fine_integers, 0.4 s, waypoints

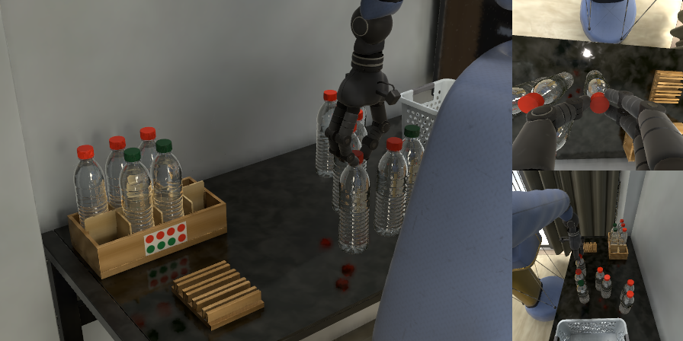R 497 -201 984, 2 7 -100, 14 99 7, 21, tips 0 -22 175, 15 20 177, -15 22 178. Camera -353 852 1643, 65 -60 -46, -68 -73 -2
49687,-20095,98353,2211,31175,1037,2050,0,-2186,17544,1517,2022,17713,-1517,2206,17781

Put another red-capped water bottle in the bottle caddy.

55463,-17304,101543,2206,31177,1040,529,0,628,16262,1517,-83,16915,-1517,-202,16787
